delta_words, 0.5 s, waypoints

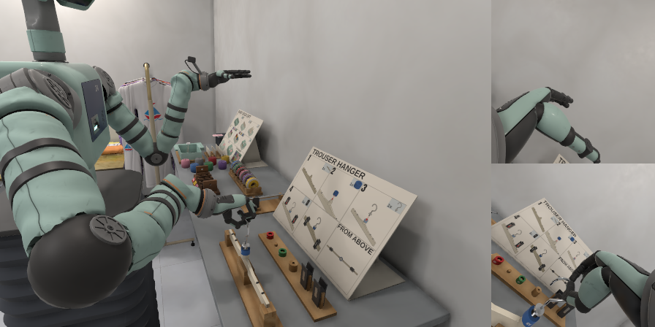R 15 362 565, 49 86 14, 83 -50 23, 0, tips 15 31 90, 16 44 92, 5 38 54. L -18 30 967, 83 -5 -56, -55 10 -83, 81, tips 13 10 103, 18 -89 104, 3 -89 105. Base. Camera 539, 1 34 94, 100 -2 0

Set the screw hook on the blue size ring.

R left 2 down 4 tipright 1t501504498i501496498m500500500 L right 0 tipaway 0 B500500500
